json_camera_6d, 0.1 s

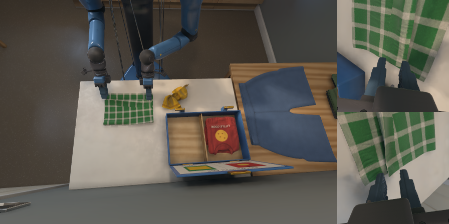R -357 -95 958, -2 83 56, 6 56 -83, 24. L -110 -88 975, -2 83 56, -6 -56 83, 24. Base. Camera 947, 7 -31 -95
{"right": {"position": [-0.357, -0.095, 0.958], "rotation": [0.998, -0.017, 0.060, 0.059, 0.562, -0.825], "gripper": 0.024}, "left": {"position": [-0.110, -0.088, 0.975], "rotation": [-0.998, 0.020, -0.061, -0.062, -0.558, 0.828], "gripper": 0.024}, "base": [0.000, 0.000, 0.000]}

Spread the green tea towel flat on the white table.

{"right": {"position": [-0.356, -0.101, 0.953], "rotation": [0.998, -0.016, 0.062, 0.059, 0.600, -0.798], "gripper": 0.024}, "left": {"position": [-0.109, -0.094, 0.970], "rotation": [-0.998, 0.019, -0.063, -0.061, -0.596, 0.800], "gripper": 0.024}, "base": [0.000, 0.000, 0.000]}
